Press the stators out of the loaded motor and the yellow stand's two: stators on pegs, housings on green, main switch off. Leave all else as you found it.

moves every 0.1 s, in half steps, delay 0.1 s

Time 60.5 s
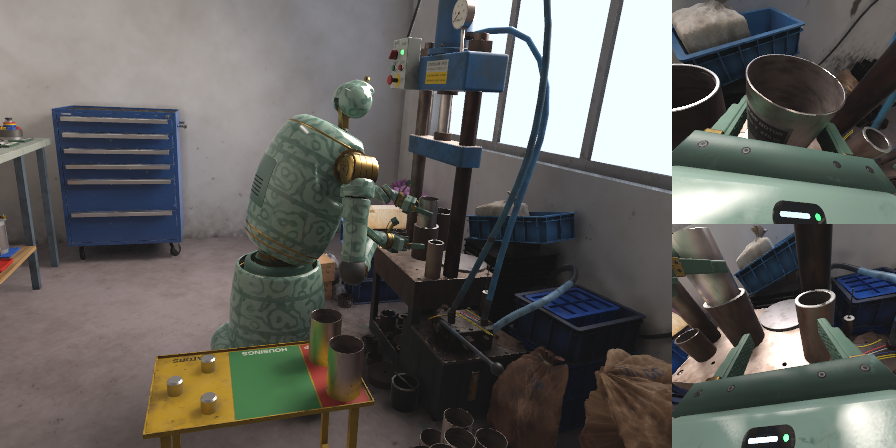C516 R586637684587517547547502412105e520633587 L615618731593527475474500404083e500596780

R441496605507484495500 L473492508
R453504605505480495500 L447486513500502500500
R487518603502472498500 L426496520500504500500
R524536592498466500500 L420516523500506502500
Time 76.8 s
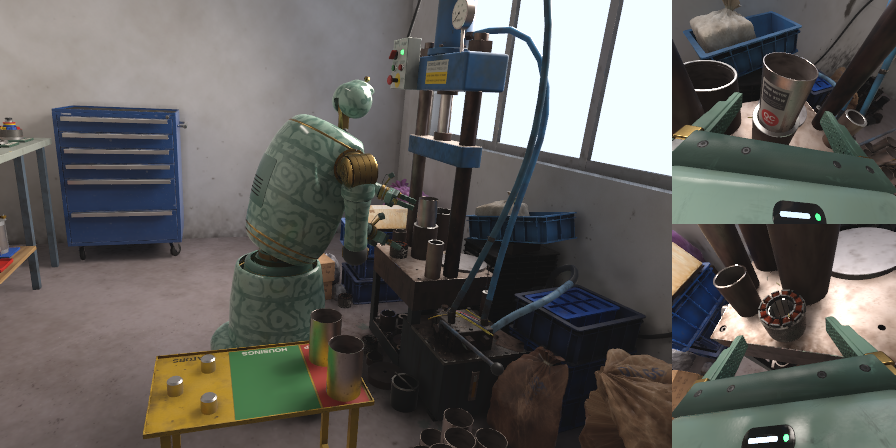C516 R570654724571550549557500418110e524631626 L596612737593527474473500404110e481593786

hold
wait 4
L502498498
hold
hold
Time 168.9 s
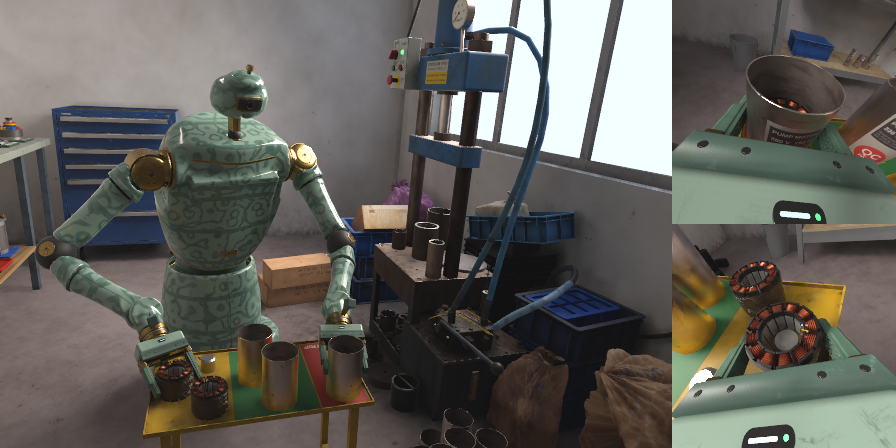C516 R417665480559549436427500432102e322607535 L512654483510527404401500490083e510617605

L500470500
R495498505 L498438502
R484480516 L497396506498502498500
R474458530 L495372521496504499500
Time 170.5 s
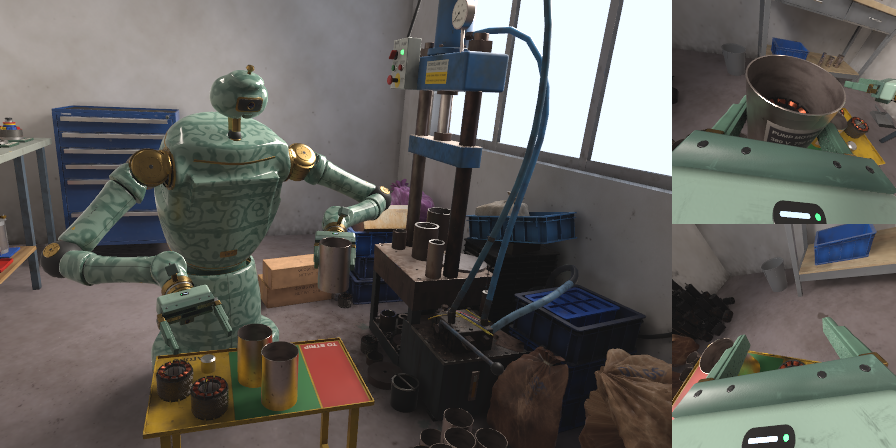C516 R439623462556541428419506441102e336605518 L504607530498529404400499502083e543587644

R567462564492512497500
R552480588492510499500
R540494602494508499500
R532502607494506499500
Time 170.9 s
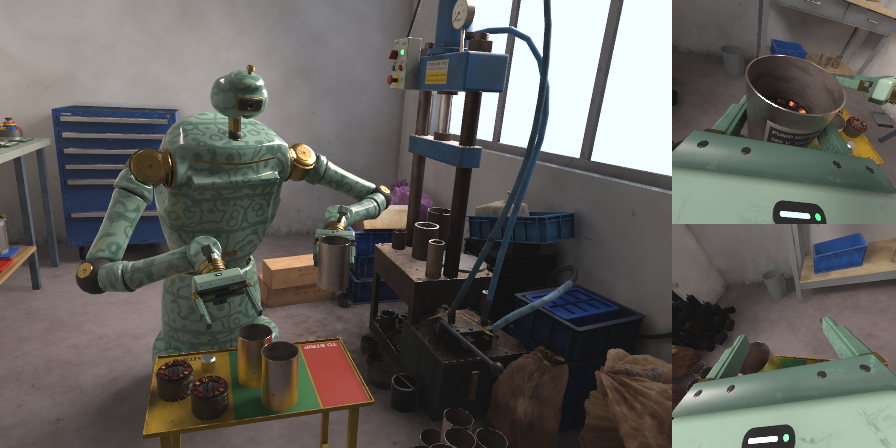C516 R452616476551536422415504447102e353617521 L503606530498528404400500502083e543586645

R528506607494506501500
R526508607494506501500
R529508609494506501500
R526506604494504501500
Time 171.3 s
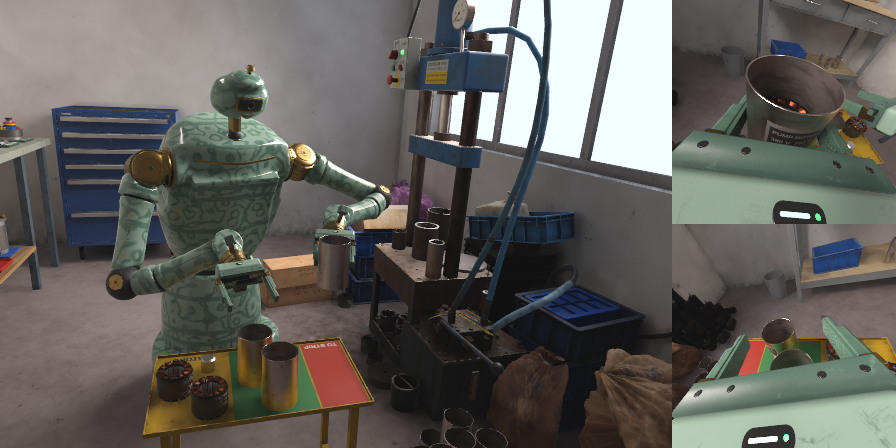C516 R458618498547533418413502451102e364627535 L503606530498528404400500502083e543586645

R521504586494504501500
R514502563496504501500
R509500535
hold
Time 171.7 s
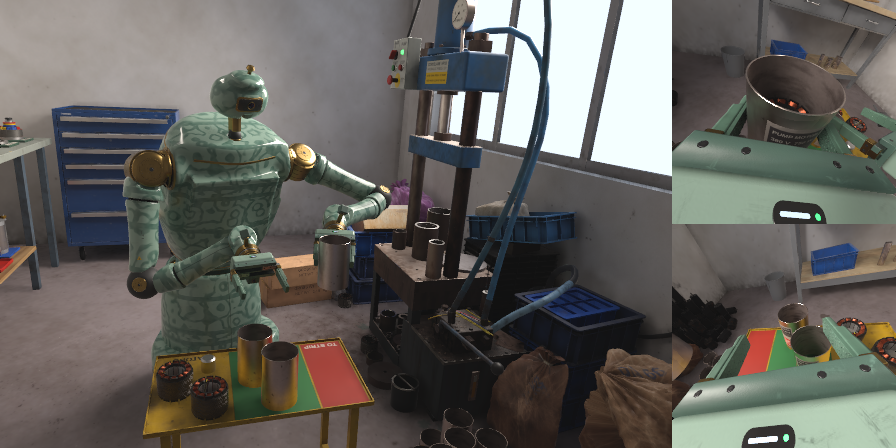C516 R462619514544531416411500454102e372632548 L503606530498528404400500502083e543586645

hold
hold
R498498502
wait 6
R496498503 L498490502
hold
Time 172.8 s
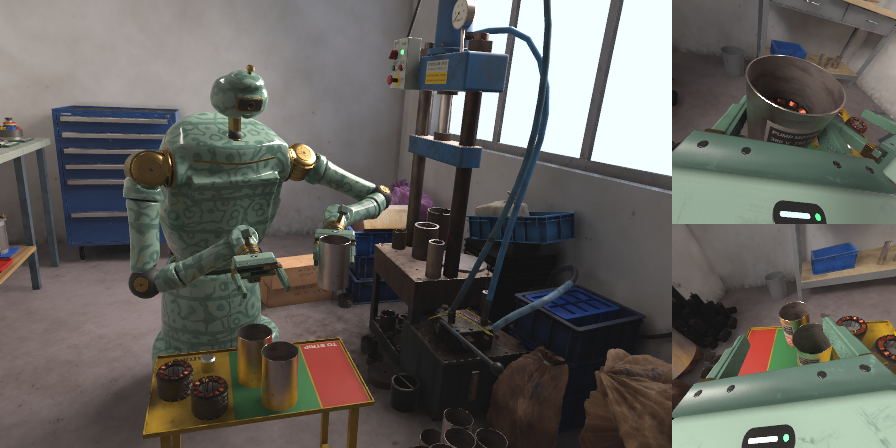C516 R462619515544531416411500454102e373632549 L503606530498528404400500502083e543586645

hold
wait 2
B501500503
B503501509
B505502515
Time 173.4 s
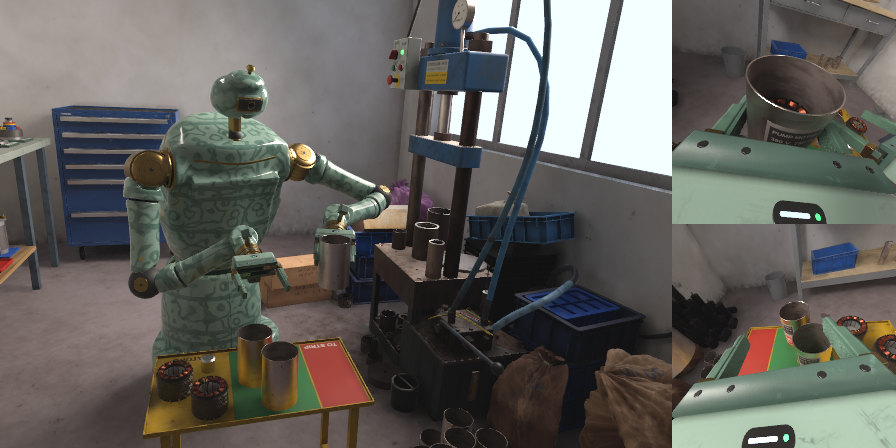C516 R462620515545531416412500453102e373632549 L504606531499528404400500502083e543586645

B506504521
B508504528
B510505534
B512506539
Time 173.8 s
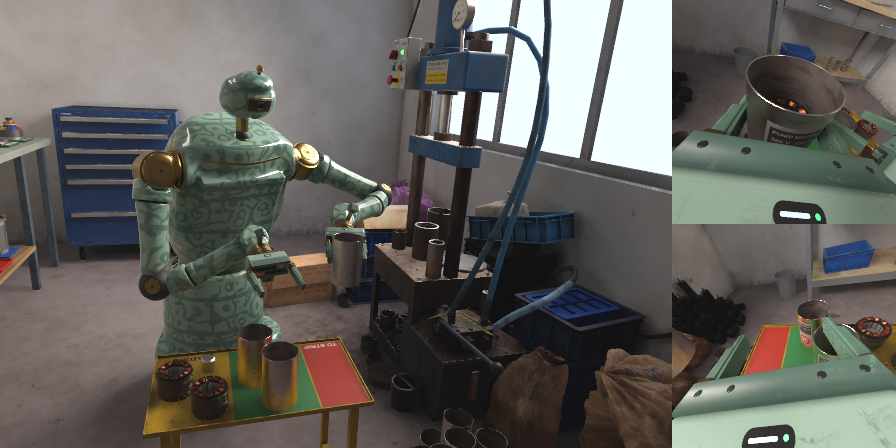C516 R474619518550531419415500447102e381632547 L514606537505528404400500495083e545586653

B513507544
B515507550
B516508555
B518509560
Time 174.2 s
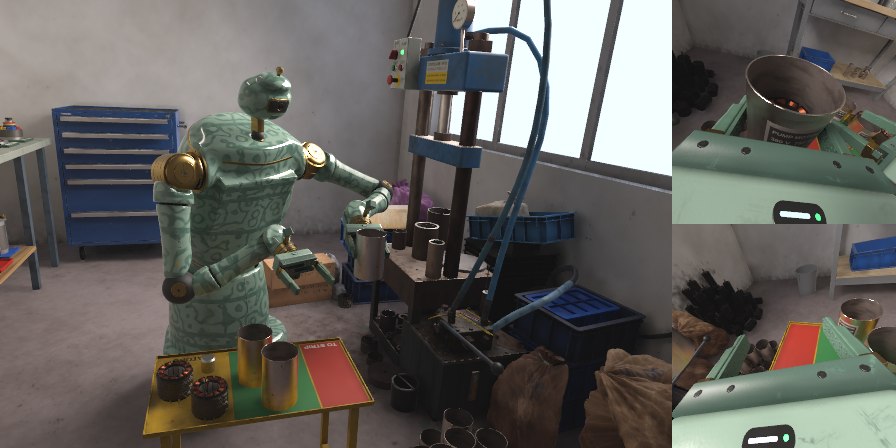C516 R495620527561531427423500436102e398632543 L533606551518528406402500481083e548586669

B519510563
L498492502 B520511567
B520511570
B521511572
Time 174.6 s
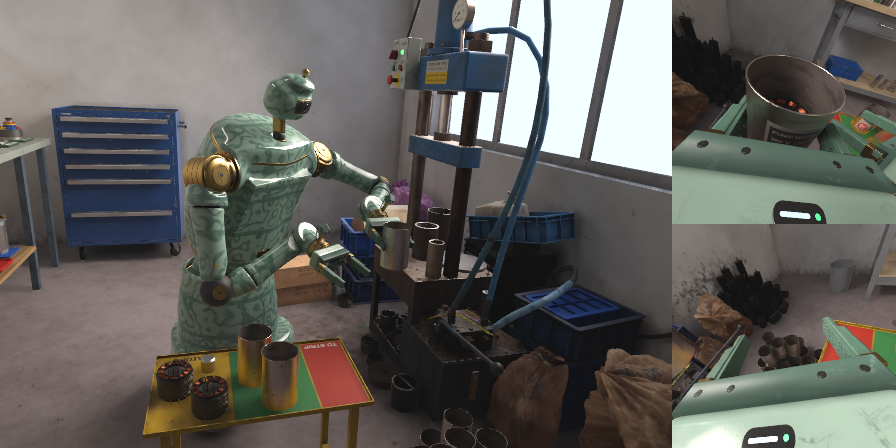C516 R523620544573531439436500423102e424632541 L556606574535528411407500463083e548586692

B522512574
B523512575
B522512576
B522512577
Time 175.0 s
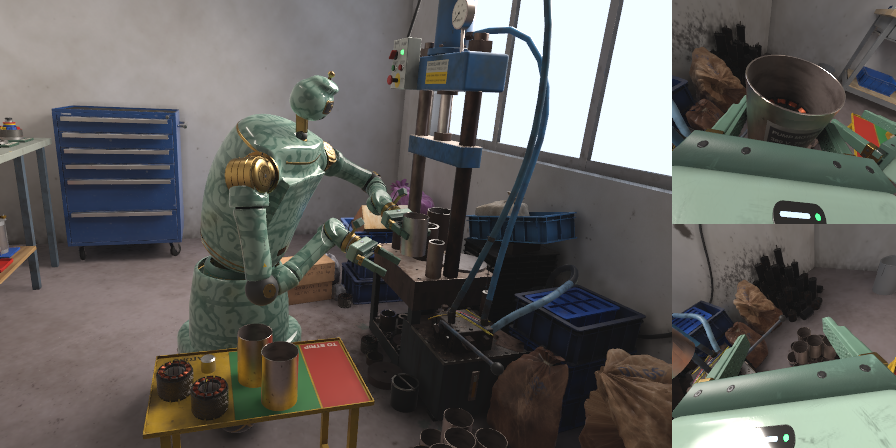C516 R554620573586531459457500410102e461632547 L578606610556528422419500442083e540586726

L496490501498500498500 B523513577
B523512576
B522512574
B521511573
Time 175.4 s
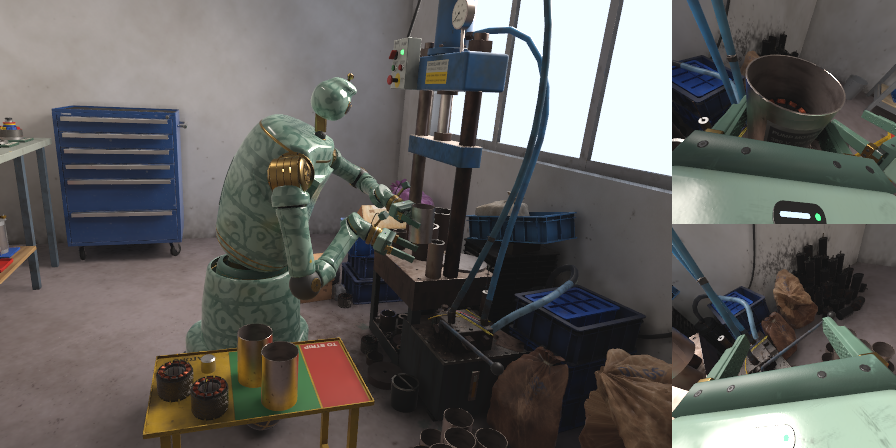C516 R572620601592531476475500403102e483632556 L589606643570527434432500427083e531586745

B521511571
B520511567
B519510565
L496492501 B518509561
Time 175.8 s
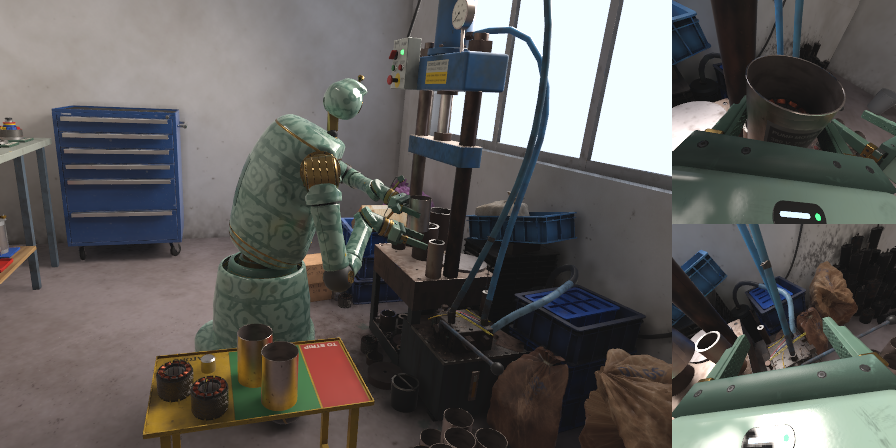C516 R585620634595531496496500400102e508632572 L593606678582527450448500415083e515586767

R498496498 B517509556
B515508551
B514507547
B513506542
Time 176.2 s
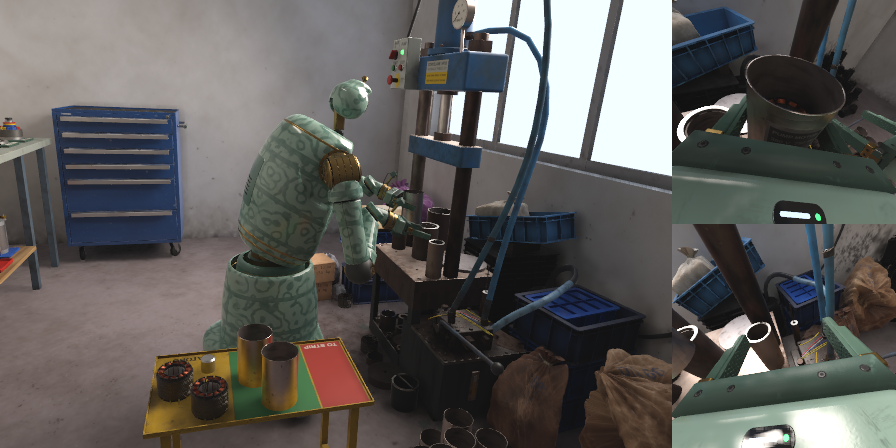C516 R591619664594531513513500401102e528632592 L591606708590527465464500407083e496586784

B511506536
B509505530
B507503524
B505502518
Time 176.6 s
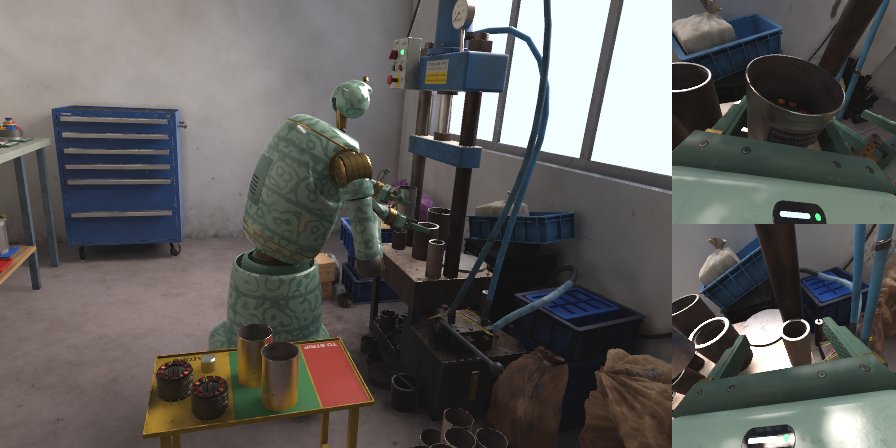C516 R592619678593531521522500402102e535632600 L588606723592527473472500404083e488586790

B503502511
hold
hold
hold
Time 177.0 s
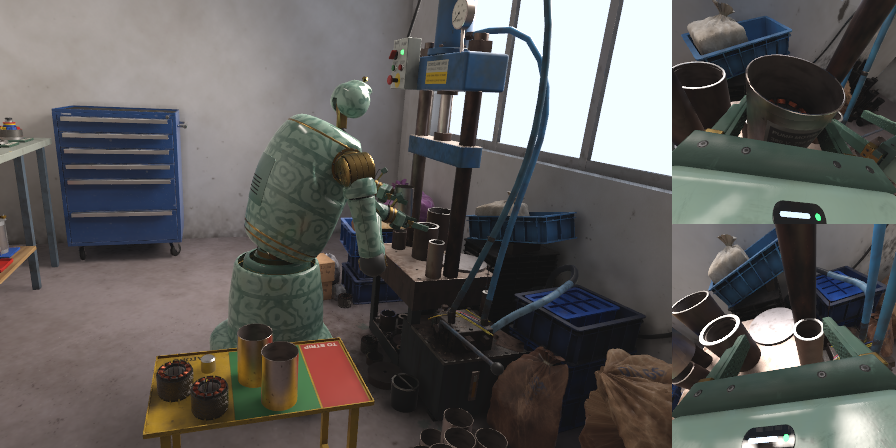C516 R592620683592531523524500403102e537632605 L586606728593527476475500403083e484586792

hold
hold
R498506486501494496500 L520494499
R497514474503488492500 L544496500
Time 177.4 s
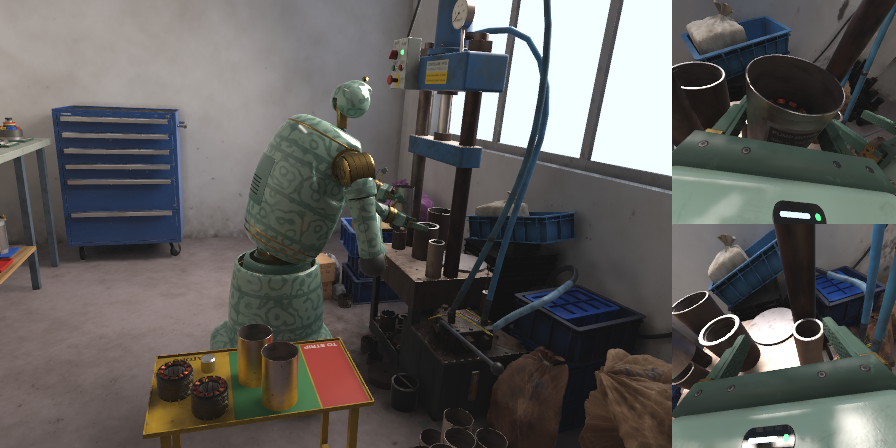C516 R592620682592530525526500403102e538632602 L588606727593527475475500403083e485587792

R497526460506480485500 L571498501
R498532454508476483500 L585500501
R504540451508474481500 L593500502
R508542457506474483485 L585504501500502500500
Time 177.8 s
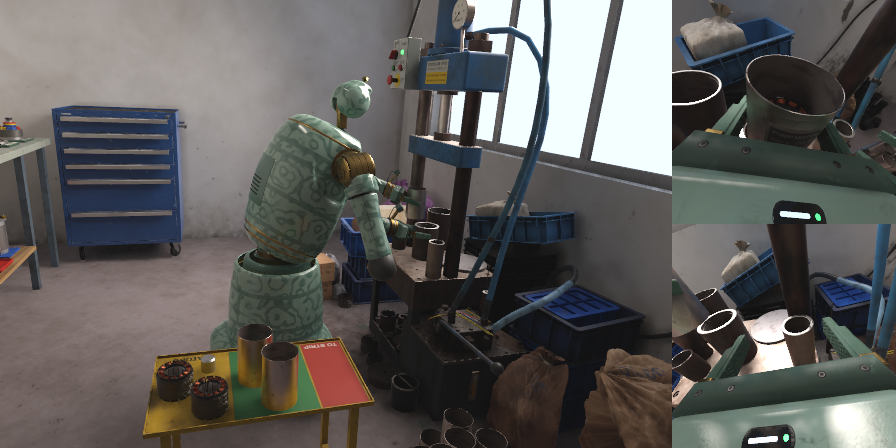C516 R592626674590520538538501408102e543628586 L603608728593527475474500403083e495589789

R508538467504480485500 L555514503
R507528477503486490500 L522526501
R503514490501492494500 L502518500
L496500501
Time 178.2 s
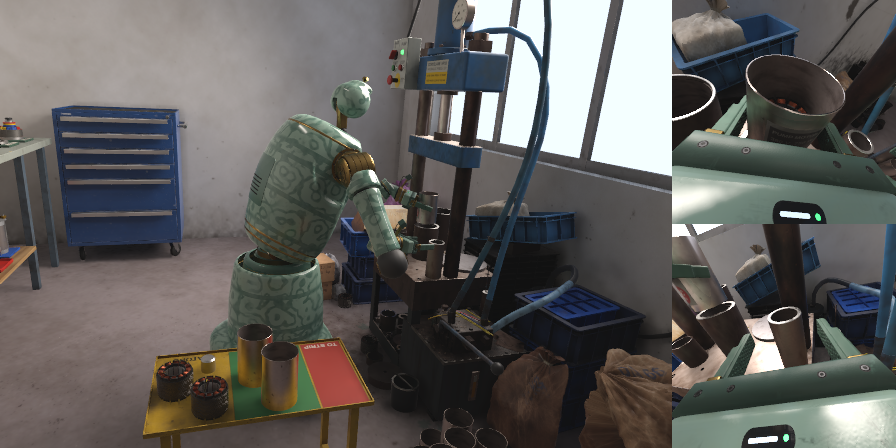C516 R594634668586511550550500414087e548618569 L614613728593527475474500404083e504592785

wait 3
L498492498
hold
hold
R498496498
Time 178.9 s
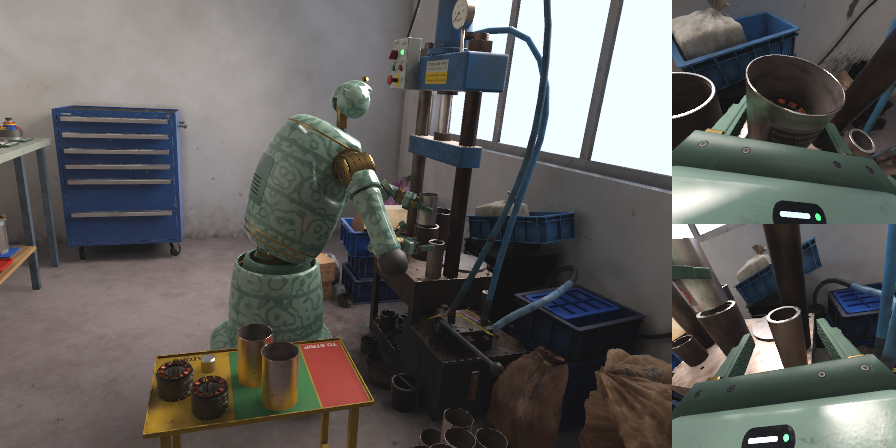C516 R594634668586511550550500414087e548618569 L614613728593527475474500404083e504591785

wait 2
R498496500
hold
R509504505502498500500 L498492500498500500500
R530518516502492500500 L501492504492500501500
R550530530502488500500 L503494506486500502500
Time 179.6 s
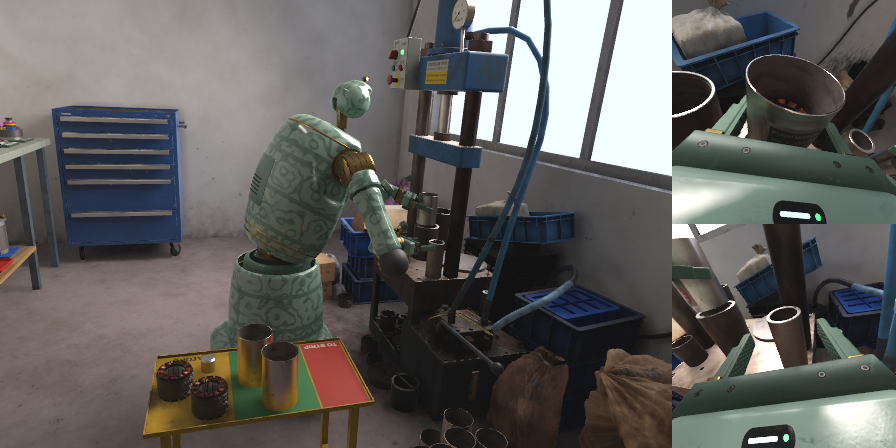C516 R596635669585510551551500414087e548618570 L614613728592528474474498404083e504591785

R562532538500488500500 L503494510482500504500
R562524538500492500500 L503494508482498504500
R553512535e535498536 L503492508486498502500
R535504524500498500500 L500496502490500501500
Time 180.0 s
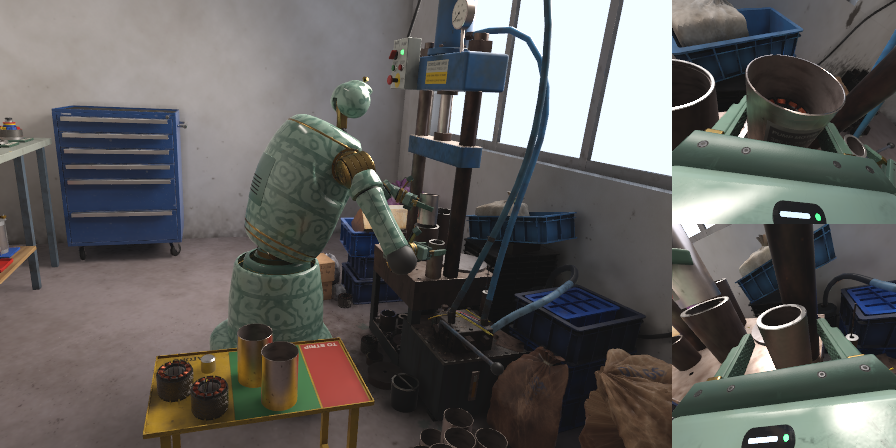C516 R610641678582510557557500418087e557618577 L615614730592527471474485405083e504591785

R514498512 L498500502
R500496502500500500460 L496502503
R498496498500500500460 L499498508
R498498498500500500460 L502492512
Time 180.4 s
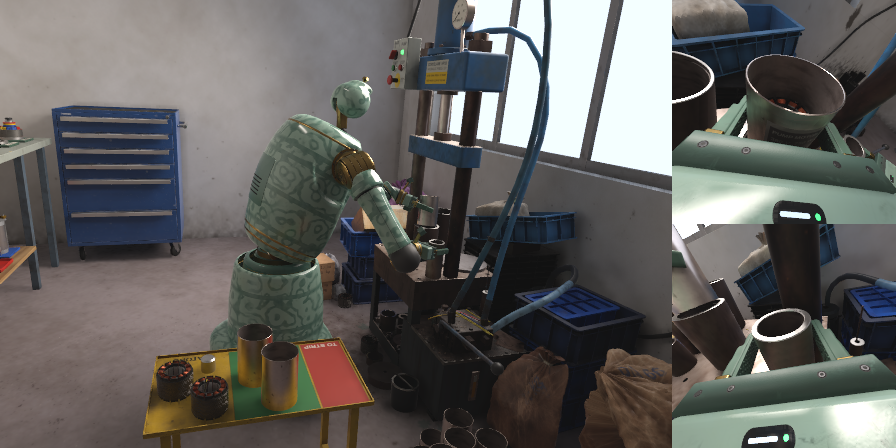C516 R612641679582510557557500418061e559617579 L615616731592527470474483405083e503592785

R496498501500500500490 L502492514504500497500
R496498501500500500490 L499494506510500497500
R496498501500500500490 L496496499515500494500
R496484501 L495498493519500493500
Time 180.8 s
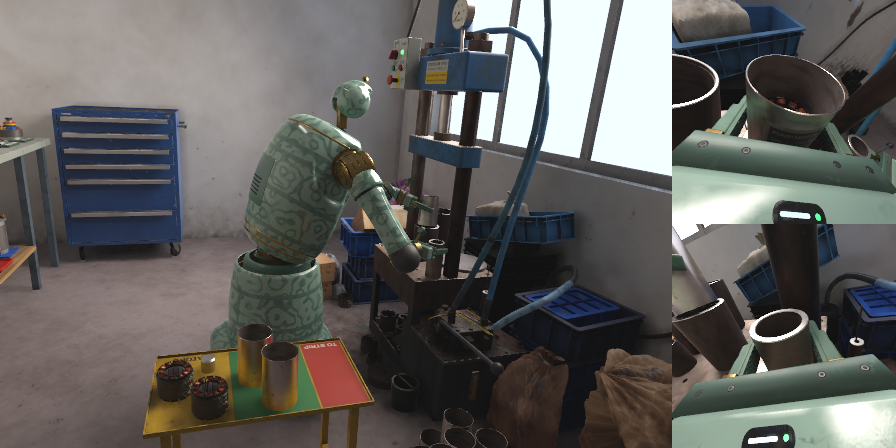C516 R612642679581510557557501418061e559617579 L616616732592528471474487404083e503591785

R496460501 L495500491521500493500
R496426503 L495500491517498494500
R497396504 L493498491
R490380513501498496500 L493496493
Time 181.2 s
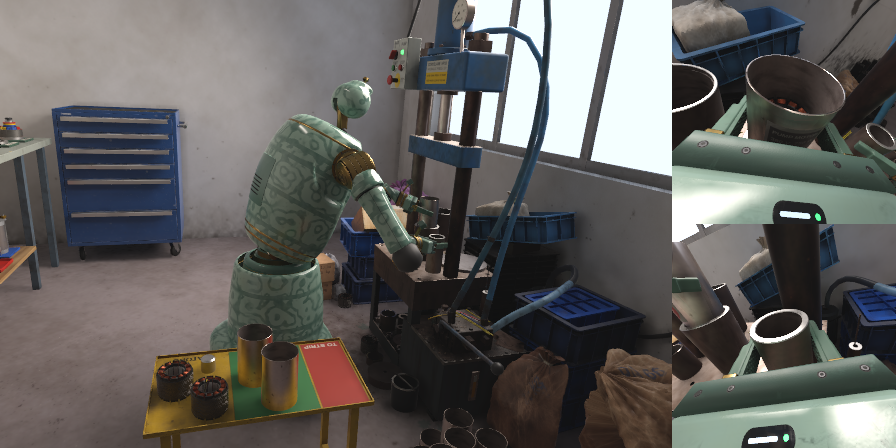C516 R611631680581512557558501418061e561615577 L615618730593528475475500403083e504594784

R483378524503496496500e528484512
R474382532e530490526 L496496497502500500525
R472386534504496497500
R472384534504496497500 L496496499500502498500
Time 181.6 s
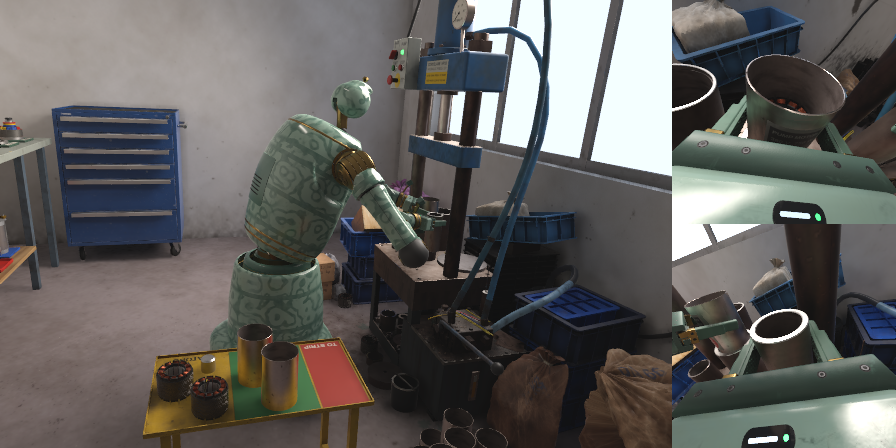C516 R607612685580512559559500419061e565613580 L615619729593528476474500403083e504594783

R472386534503494496500
R470386536 L484492502
R470390536504496497500 L463486507
R473394542504496497500 L436482519
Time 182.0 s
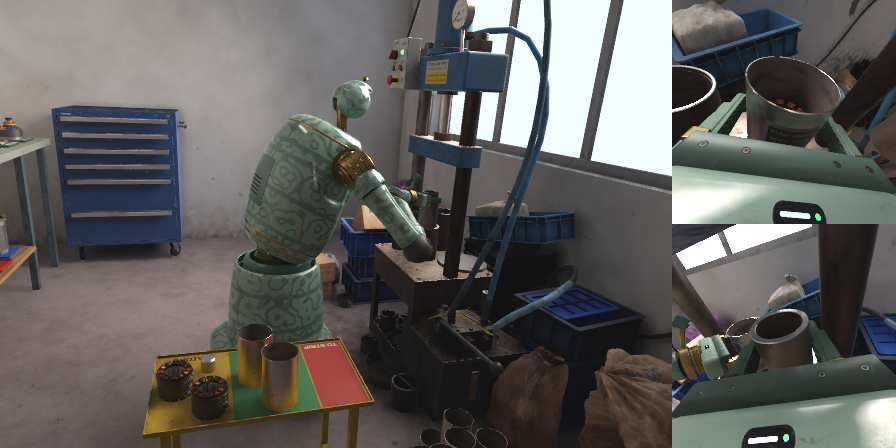C516 R601591692578512562562500422061e570613590 L614617730593527475474500404108e503594784

R481400555504496497500 L415474525500498498500
R491416572 L405468531499496490500
R501440585502498500500 L404464537495496480500
R507460582502498500500 L408462540492494473500
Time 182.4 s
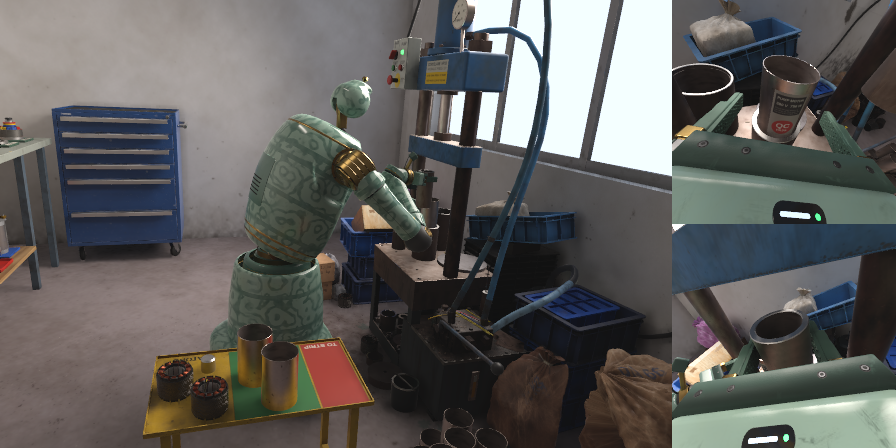C516 R599574705577511563564500423061e574611611 L596612735594523476476501403108e488591790

R506472564 L414462540492494469500
R503482540 L424466534494494469500
R500488516 L441472526495494474500
L460482517496496482500e443512479
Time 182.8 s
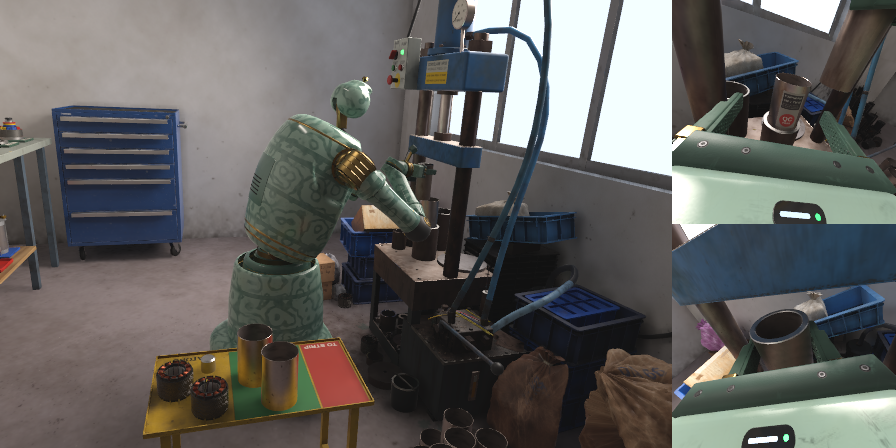C516 R600571717576511564564500423061e576607625 L580605743598502480479501402108e464593788

L479492509e472506490
Le491504495
L498498500
hold
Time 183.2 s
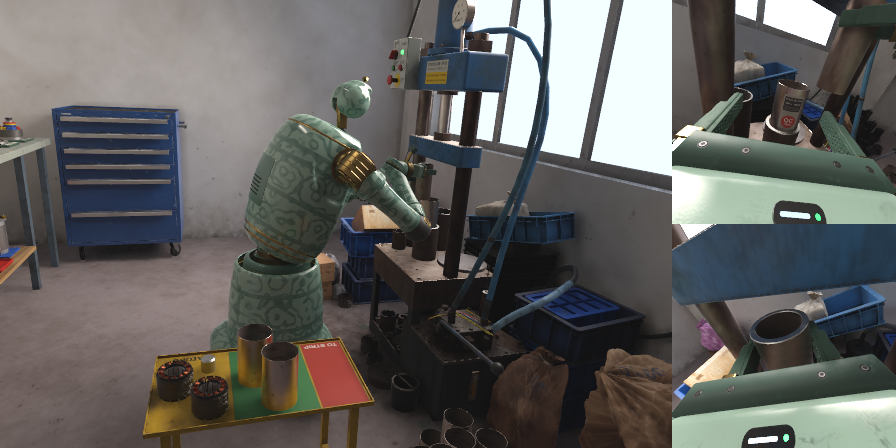C516 R601571717576510564564500423061e576607625 L576604745598497481481500402108e457595786

hold
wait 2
R513492522
R530494546
R545498569
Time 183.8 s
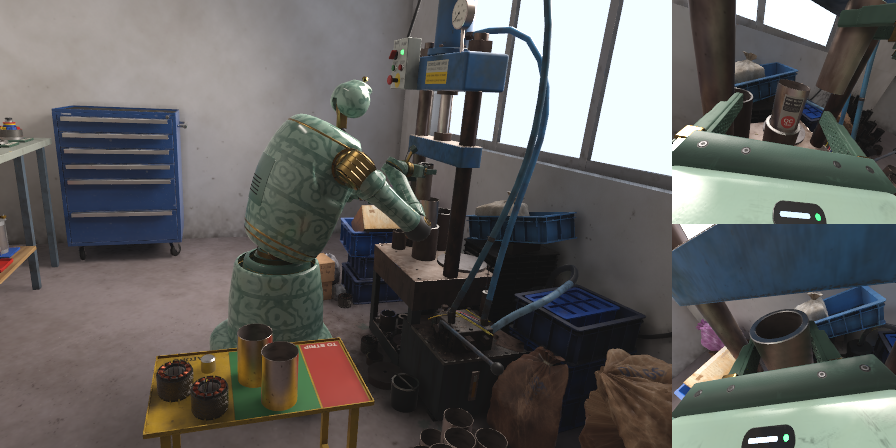C516 R603570720576510564564501423061e577604628 L576604745598496481481500402108e457595786

R548504574
R536524556
R516546528
R503556508498498498500
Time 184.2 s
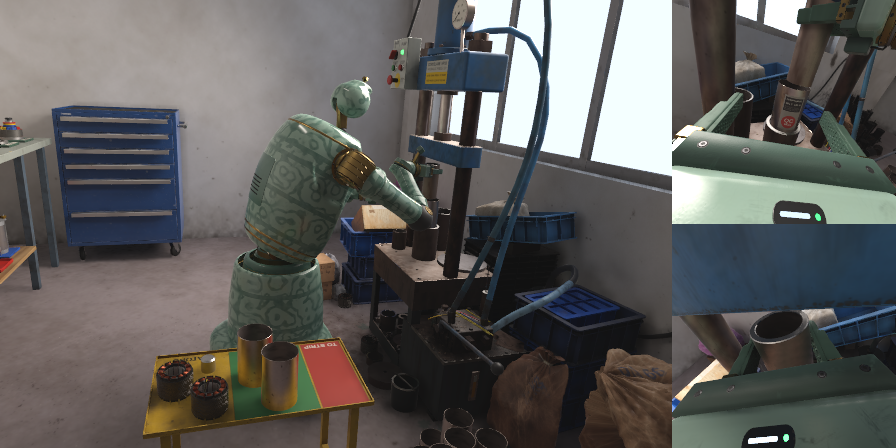C516 R612574733577510564564501423061e578600633 L576604745598497481481500402108e457595786

R498550500
R496542499
R496530499
R496514499
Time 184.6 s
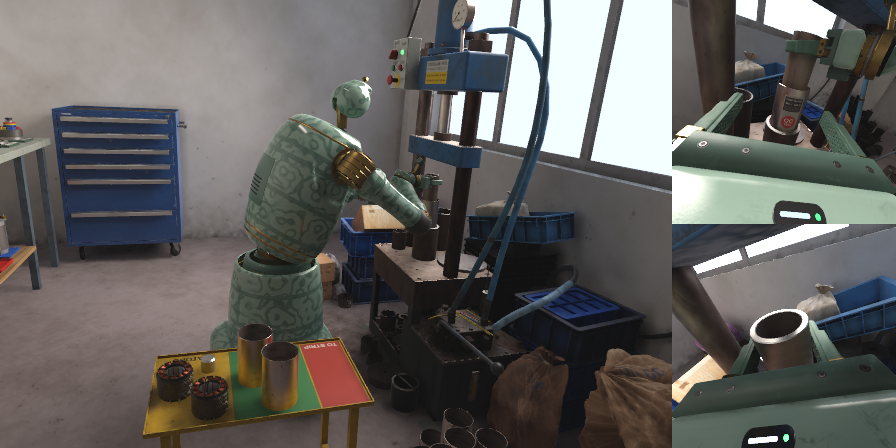C516 R612586734576510564565500424061e577603631 L576604745598497481481500402108e457595786

R498502498500500500526
hold
hold
hold
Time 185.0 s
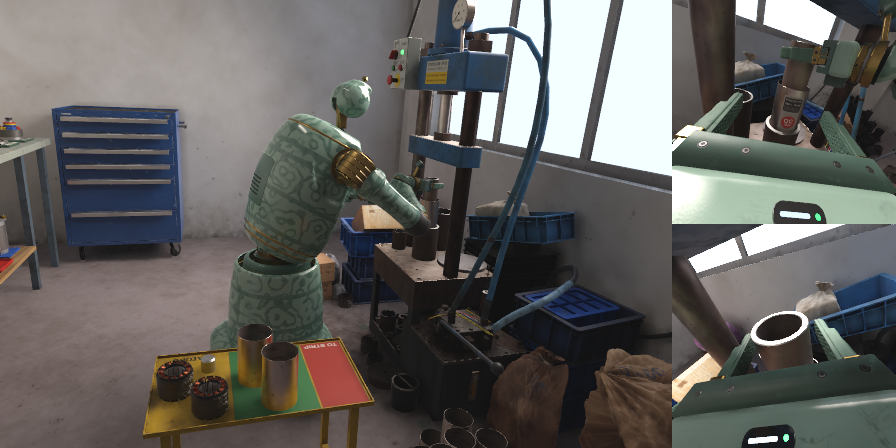C516 R612587734576510564564500424087e576604630 L576604745598496481481500402108e457595786

hold
R498500498
hold
hold
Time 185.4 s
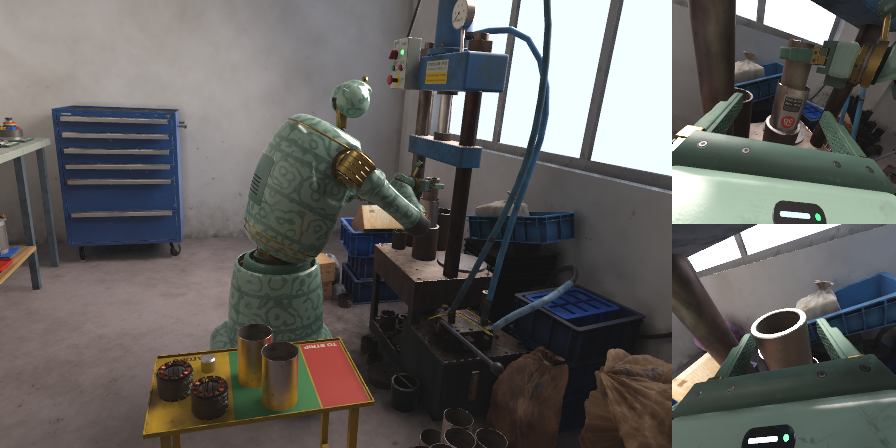C516 R612588734576510564564500424087e576604630 L576604745598496481481500402108e457595786

hold
hold
hold
hold
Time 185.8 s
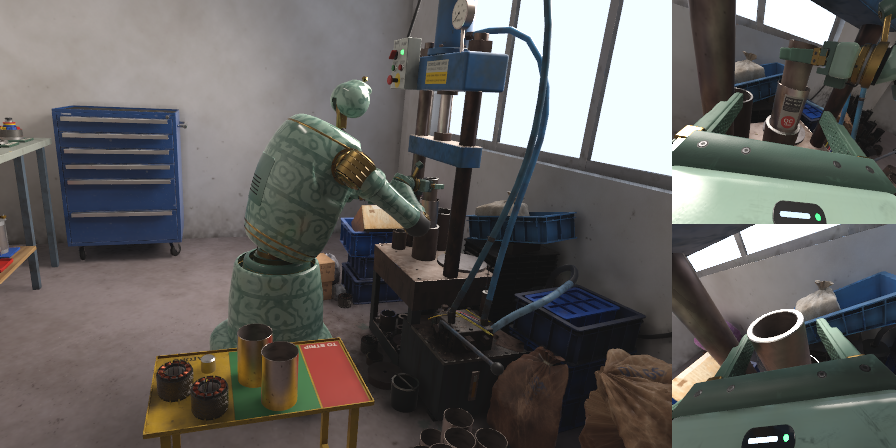C516 R612588734576510564564500424087e576604630 L576604745598496481481500402108e457595786

R500500500
hold
hold
hold
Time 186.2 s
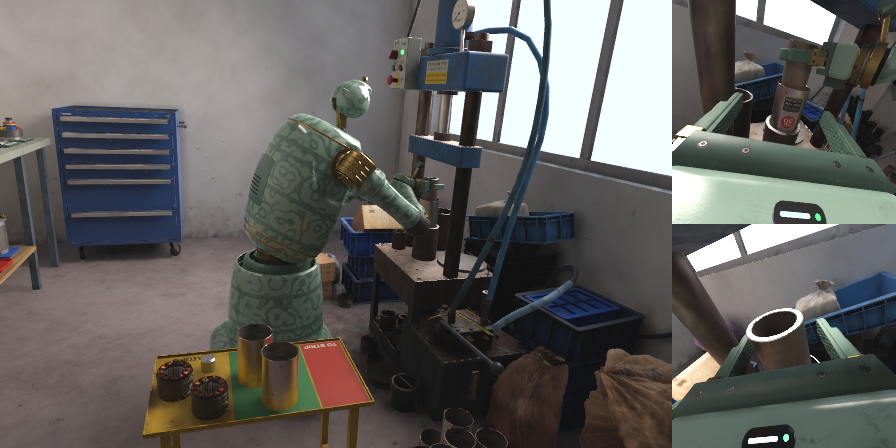C516 R612588734576510564564500424087e576604630 L576604745598496481481500402108e457595786

R477494481
R454492460
R435492438502502500500e481534464
R430496425502504502500e472542459
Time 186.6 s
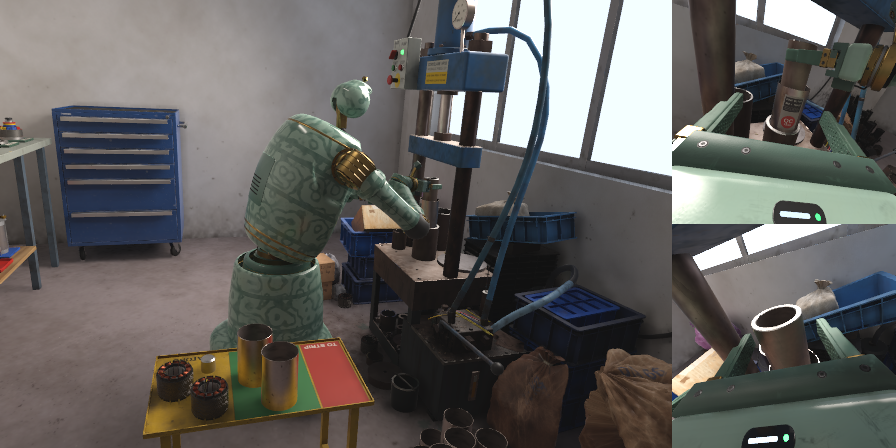C516 R608588730576510564565500424087e575607628 L576604745598496481481500402108e457595786

R440514409505510505500e461552449
R460532398509518507500e453554438
R478546394511522509500
R486550395513522510463
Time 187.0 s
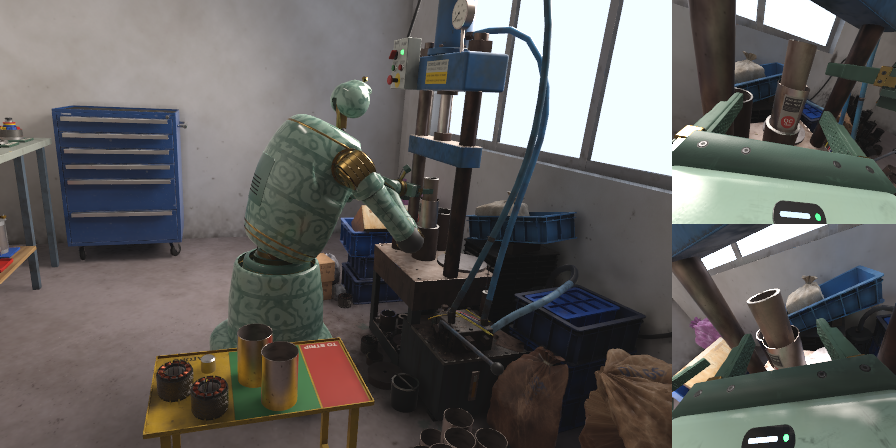C516 R596591712580510560560505420087e568616616 L576604745598496481481500402108e457595786

R490554392513524510500
R492556390513526510500
R492556390512524513500
R490556392512524513500
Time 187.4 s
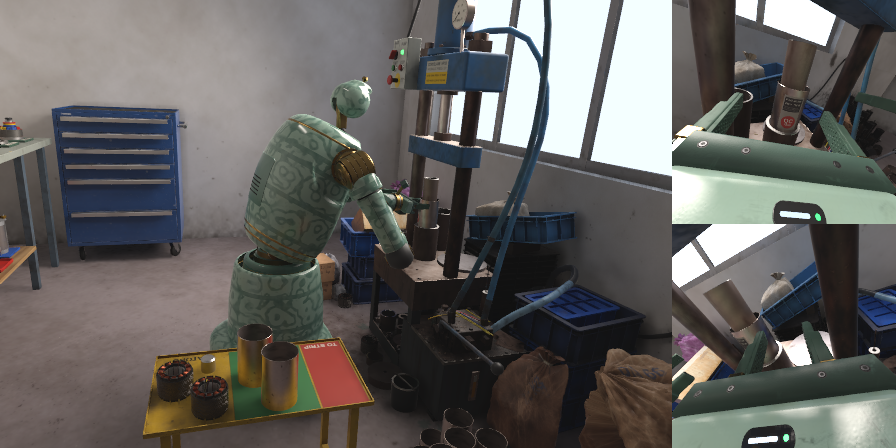C516 R594603687588513546543518412050e554625594 L576604745598496481481500402108e457595786

R490556390513524510500e446500410
R490556390513524510500e448490410
R490556390511524511500e448484412
R490556390511526511500e447478416
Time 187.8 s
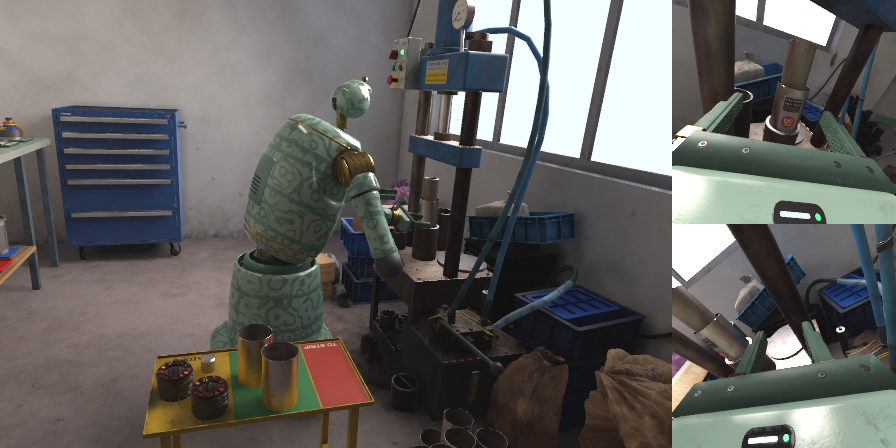C516 R592613668592517534529529409050e546624580 L576604745598496481481500402108e457595786

R492558390513526510500e449472422
R492558390513526510500e452466426
R496560390514528512500e455464433
R500560391514528512500e460462441
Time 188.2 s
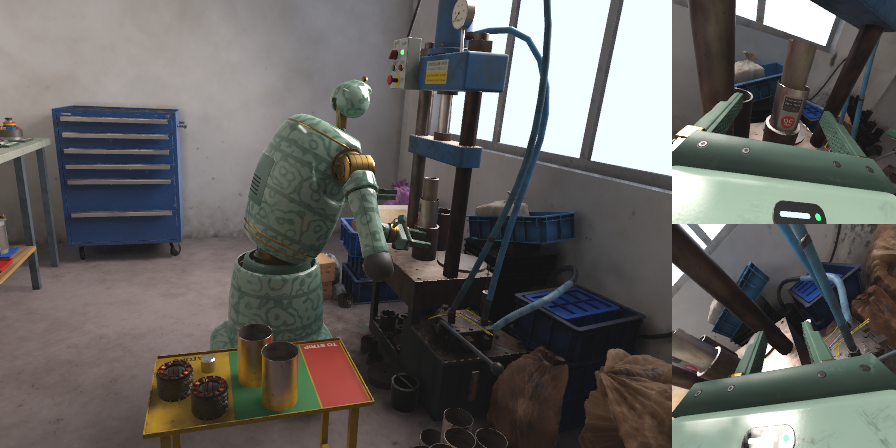C516 R591625646596522520510539408050e536618563 L576604745598496481481500402108e457595786

R504562391516530514500e465462448
R506562392516532514500e470466458
R510564394516534514500e475470467
R515564397516534514500e480474474
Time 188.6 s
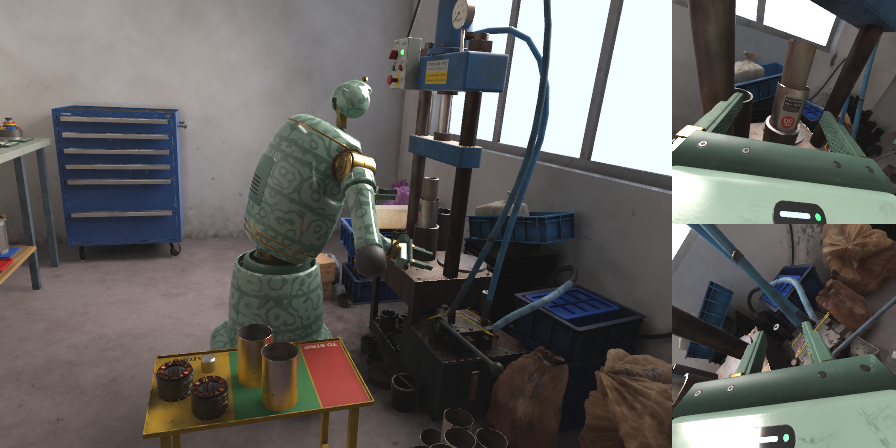C516 R592638624595530503487549413050e529610551 L576604745598496481481500402108e457595786

R519564403516536514500e484482482
R522562406516536514500
R525560414516536514500
R527558418518536514500
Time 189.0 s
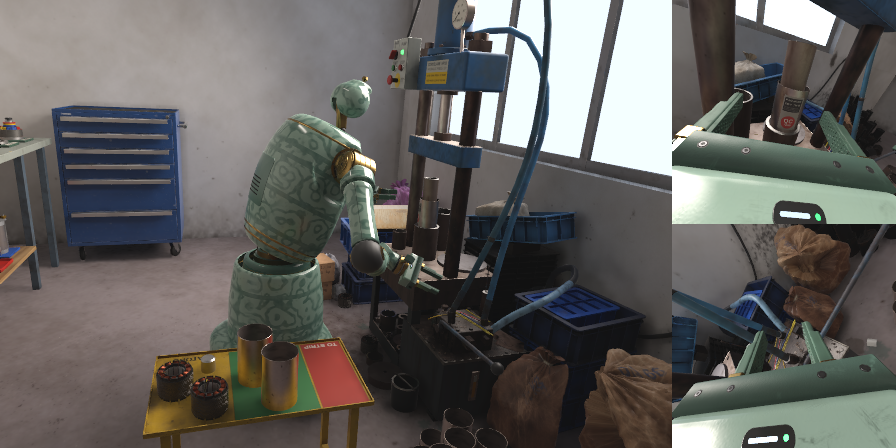C516 R596651604590540485463555426050e526606547 L576604745598496481481500402108e457595786

R528556422518534514500
R529556426516534514500
R531556429516534514500e513508508
R531554431516534514500e517508508
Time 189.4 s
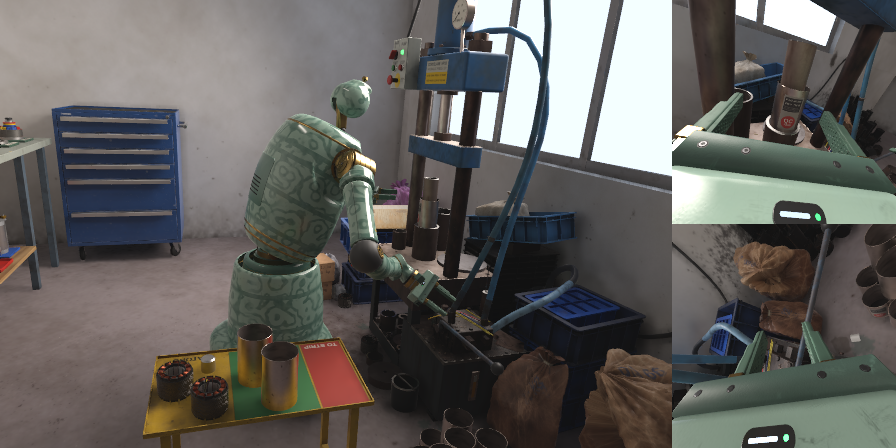C516 R603664588580552469441559445050e525606547 L576604745598496481481500402108e457595786

R529554432516534514500e519508510
R526552434516532514500
R521542447514528512500
R515530462509520509500
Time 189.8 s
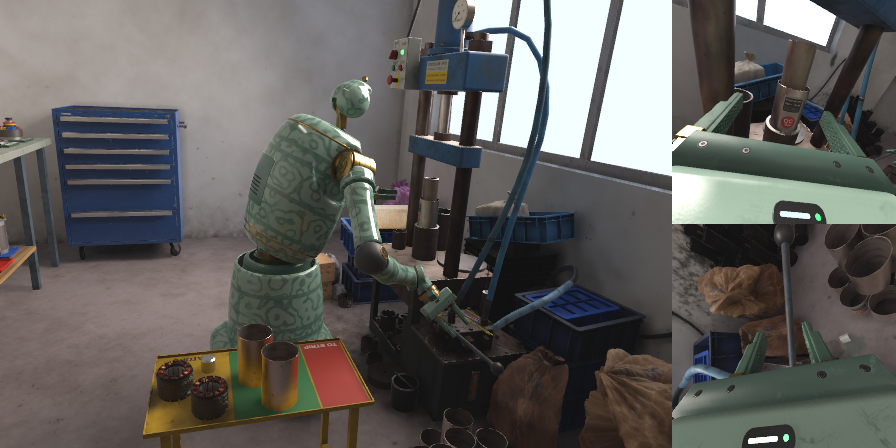C516 R610677572563565457423556470050e530608550 L576604745598496481481500402108e457595786

R509516479504510503500
hold
R498498500500500500500
R498498500
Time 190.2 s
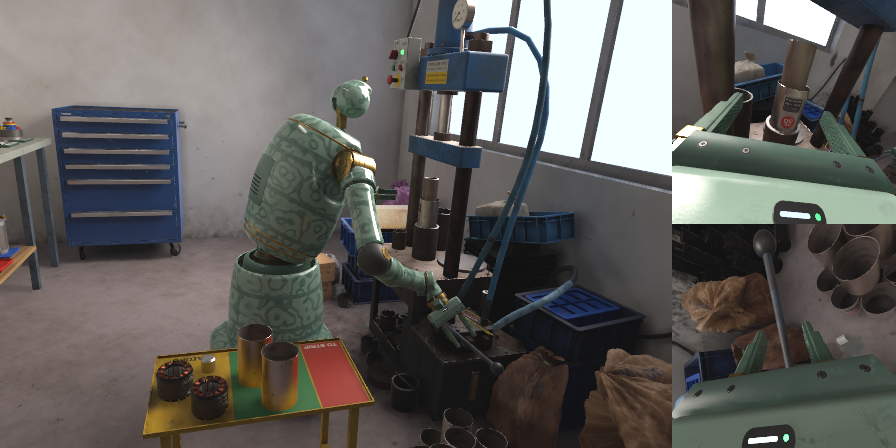C516 R612680568559567455420555477050e531609551 L576604745598496481481500402108e457595786

hold
hold
R513510490
R526522482
R533530477
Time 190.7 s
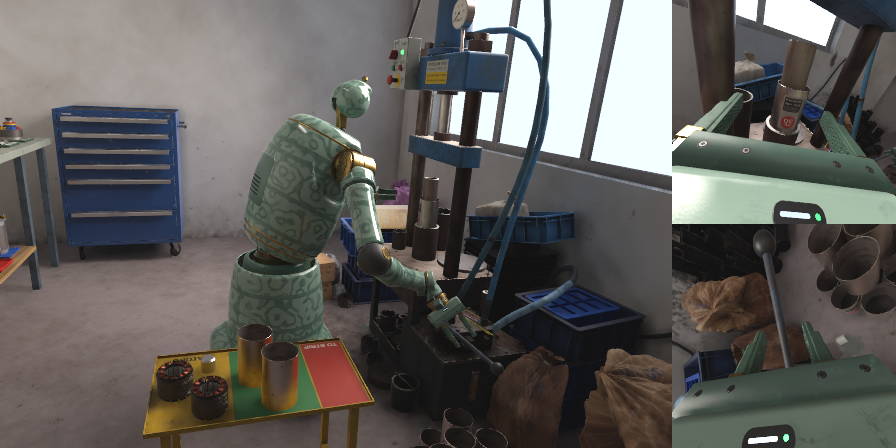C516 R614681567559567455420555477050e533610552 L576604745598496481481500402108e457595786

R535532475
R535534475502500502500
R535534475
R531530478
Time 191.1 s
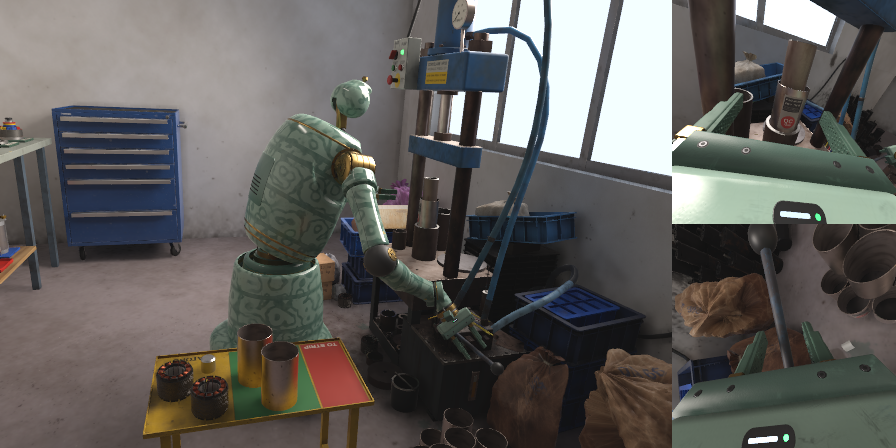C516 R621688563558568455419555478050e537611555 L576604745598496481481500402108e457595786

R526524480
R515514490500498500500
R506504497500498500460
R500500500500500500460
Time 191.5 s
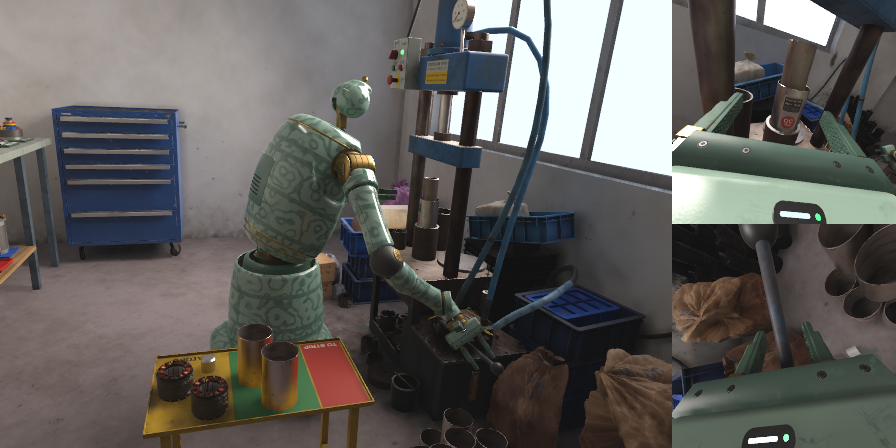C516 R626693559559568456419555477050e541613558 L576604745598496481481500402108e457595786

R498498500500500500460
R500498500500500500485
hold
hold
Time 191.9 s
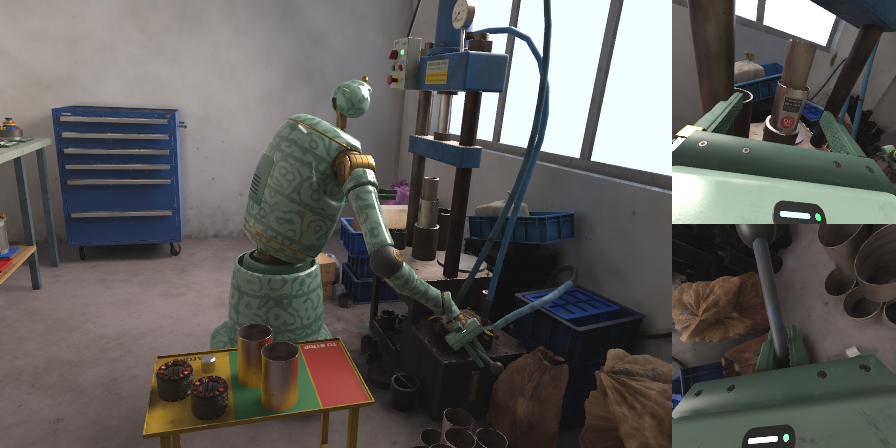C516 R626693559558568456419555477013e541613558 L576604745598496481481500402108e457595786

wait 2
R502542498513500504500
R501586496527500507500
R498612502533500508500
R495604509529498508500
